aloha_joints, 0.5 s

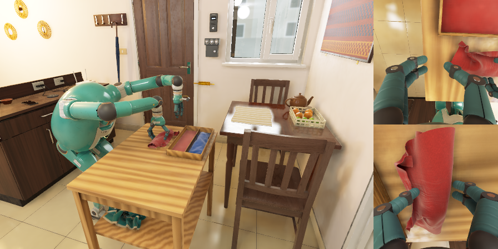R joints 125 45 -82 89 98 -86 -111, 544 -32 783, -1 0 -100, -100 -2 1, 63, tips 0 -41 140, 12 40 142, -12 40 141. L joints 124 61 -72 82 -82 98 -40, 600 175 868, 1 0 -100, -1 -100 0, 32, tips 0 25 145, 12 -24 147, -12 -24 146. Torso joints 293. Base. Camera 1073 -1063 1356, -29 87 -39, 95 31 -1
[2.172, 1.058, -1.265, 1.424, -1.426, 1.709, -0.706, 0.25, 0.000, 0.025, 0.145, 0.012, -0.024, 0.147, -0.012, -0.024, 0.146, 2.182, 0.791, -1.429, 1.547, 1.706, -1.501, -1.932, 0.50, 0.000, -0.041, 0.140, 0.012, 0.040, 0.142, -0.012, 0.040, 0.141, 0.293, 0.000, 0.000, 0.000]

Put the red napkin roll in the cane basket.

[2.172, 1.058, -1.265, 1.424, -1.426, 1.709, -0.706, 0.25, 0.000, 0.025, 0.145, 0.012, -0.024, 0.147, -0.012, -0.024, 0.146, 2.174, 0.789, -1.431, 1.547, 1.699, -1.496, -1.932, 0.51, 0.000, -0.041, 0.141, 0.012, 0.040, 0.142, -0.012, 0.040, 0.142, 0.293, 0.000, 0.000, 0.000]
